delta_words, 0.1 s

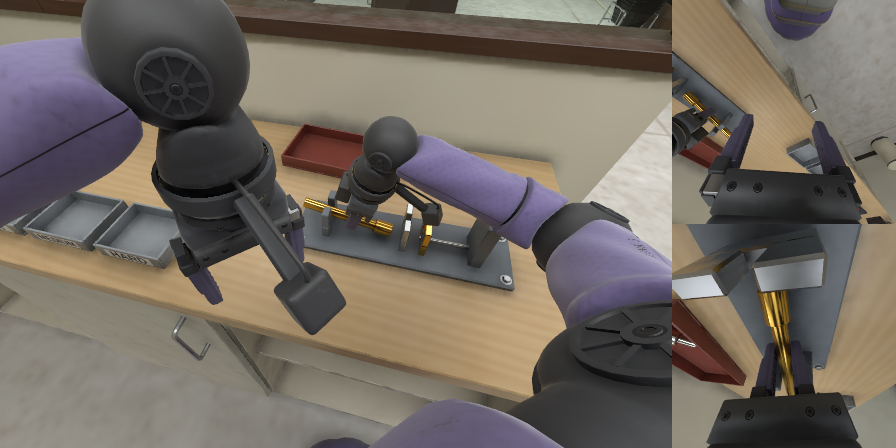R 31 381 337, -18 96 22, -28 17 -95, 16. L -72 233 144, 0 100 0, -86 0 -51, 68. Camera 422, 0 76 64, 100 0 0

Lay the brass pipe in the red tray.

R up 14 away 1 tipaway 0 close 16 L right 0
